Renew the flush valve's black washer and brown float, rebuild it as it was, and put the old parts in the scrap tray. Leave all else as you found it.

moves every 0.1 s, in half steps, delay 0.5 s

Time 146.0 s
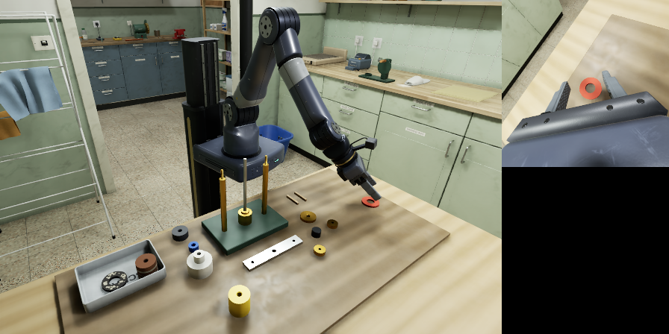C529 R588622438570571488483500401064e516517492

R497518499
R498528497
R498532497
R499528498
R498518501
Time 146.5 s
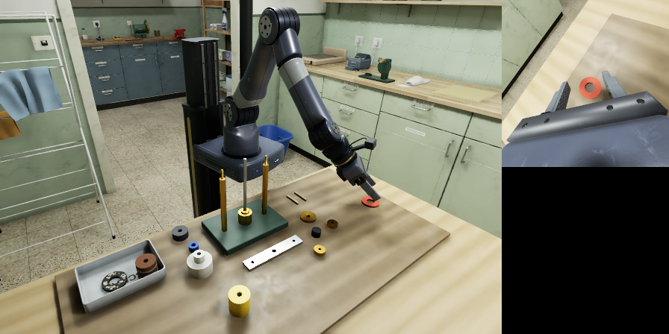C529 R588622438570571488483500401064e516517491

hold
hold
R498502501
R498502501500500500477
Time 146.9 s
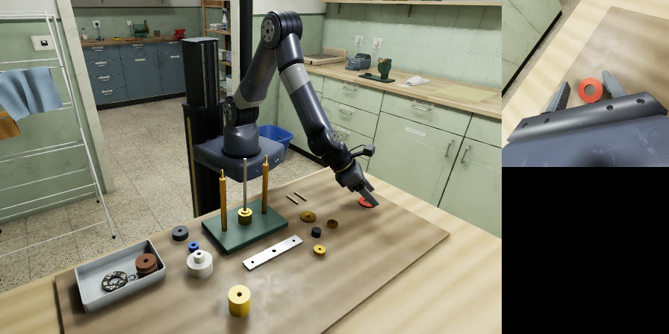C529 R588629437570571488483500401064e519520487

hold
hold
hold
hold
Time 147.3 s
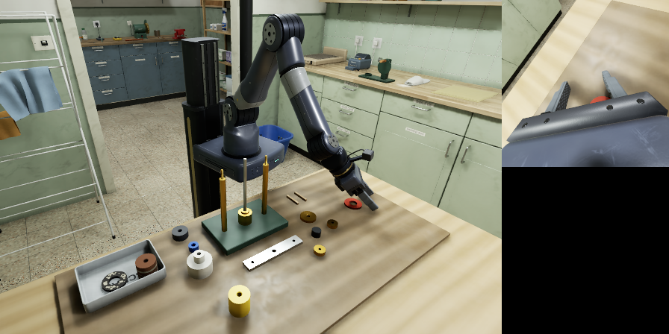C529 R588630437570571488483500401064e519521487

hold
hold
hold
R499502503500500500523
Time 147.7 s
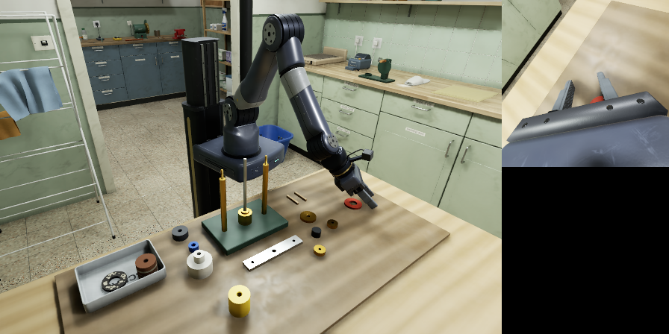C529 R587630437570570488483500401041e519521487

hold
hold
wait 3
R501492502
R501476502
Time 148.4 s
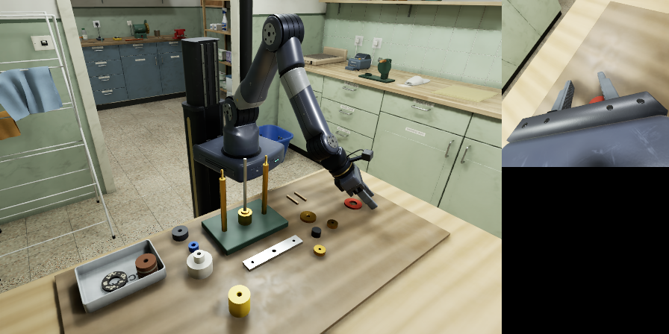C529 R587630437570570487483500402057e519521487

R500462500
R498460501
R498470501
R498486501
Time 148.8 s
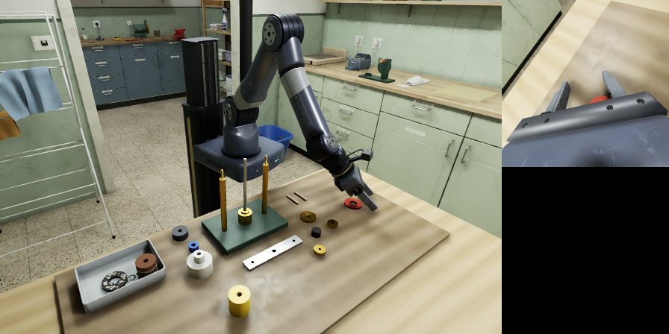C529 R587630437570570488483500401064e519520487

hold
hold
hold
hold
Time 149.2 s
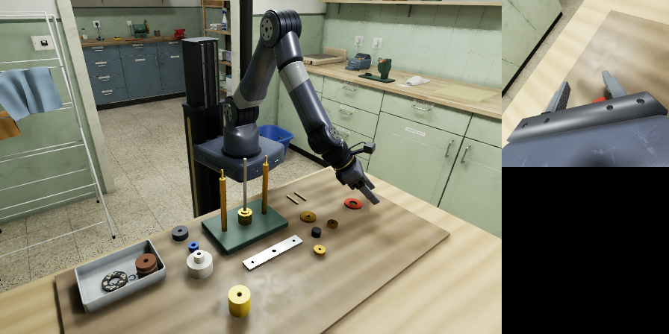C529 R588623437570570488483500401064e516517491

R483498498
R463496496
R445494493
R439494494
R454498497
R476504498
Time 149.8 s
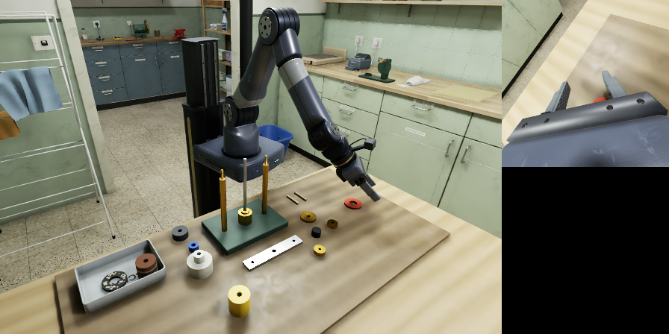C529 R587622437570571488483500401064e515516491

R490506499
hold
hold
hold
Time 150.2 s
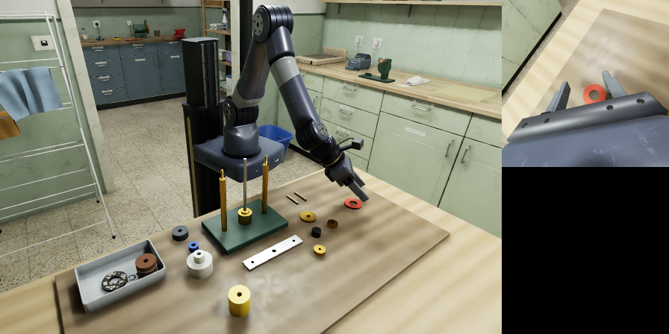C529 R576621436570570488483500401064e510515491

hold
R500508500
R500518500
R501528497
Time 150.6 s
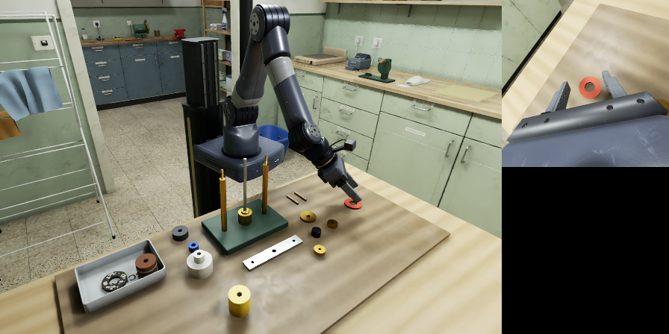C529 R574622436570570488483500401064e509515491

R501532497
R500528500
R498518501
R498508501
hold
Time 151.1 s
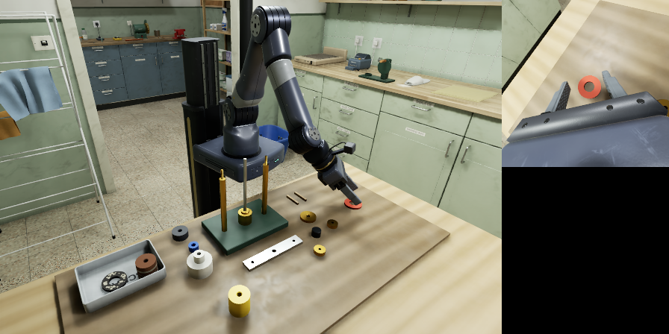C529 R574626435570570488483500401064e511517488

hold
R500502500501500502477
hold
hold
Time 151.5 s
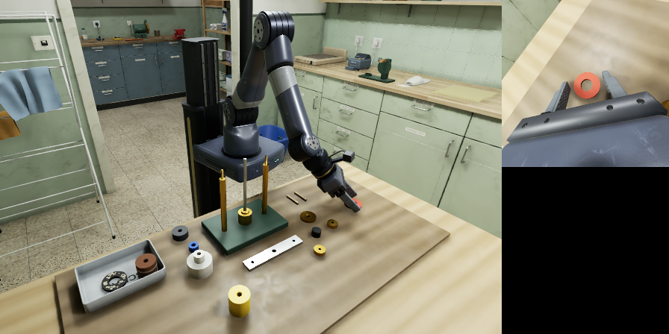C529 R574630435570570488483500401064e512519485

hold
hold
R499502503
hold
R499502503500500500500
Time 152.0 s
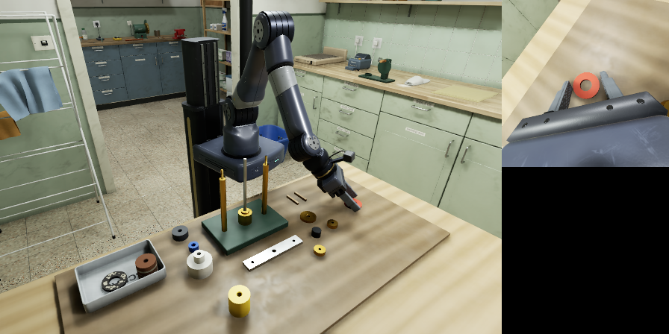C529 R574630435570571488483500401050e512519485

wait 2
R497486502
R494466501500502500500
R478446494500508500500
R461434488500512500500
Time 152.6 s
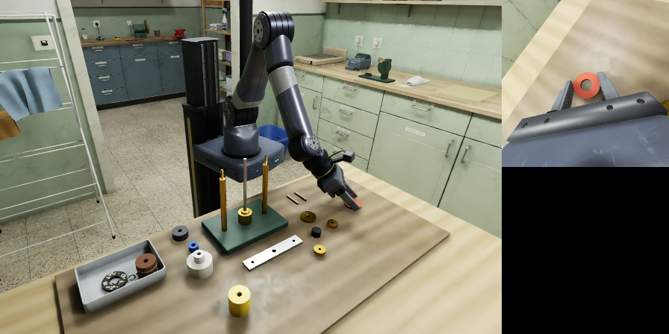C529 R574630435570571487483500402049e512519485

R448424482500516500500
R441420478500518500500
R438418480500518500500
R438418480500518500500
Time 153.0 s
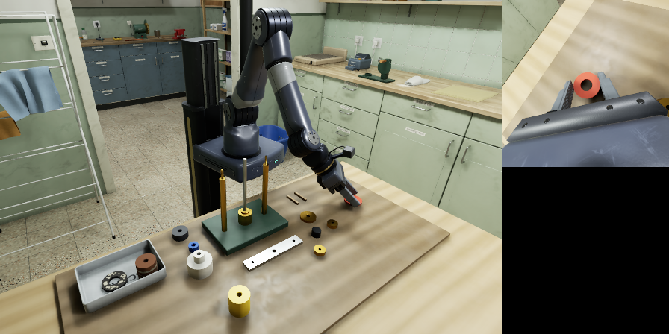C529 R572624434569571486480500402049e509515490

R437420479500520500500
R439422478500520500500
R435424475500520500500
R430428476500520500500
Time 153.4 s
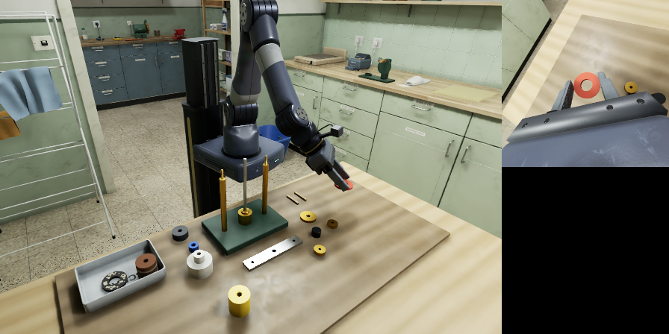C529 R560607430567571477468500405049e499507502

R425434474500522500500
R419440473500524500500
R416450470500524500500
R413462469500524500500
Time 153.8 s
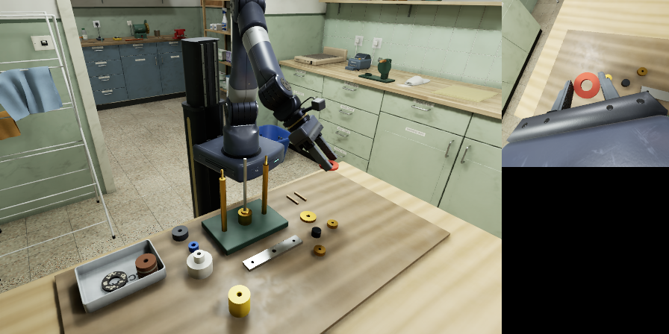C529 R546589425563570467454500411049e492503514

R407474466500526500500
R402486466501526502500
R402494466499526503500
R408500468498524501500
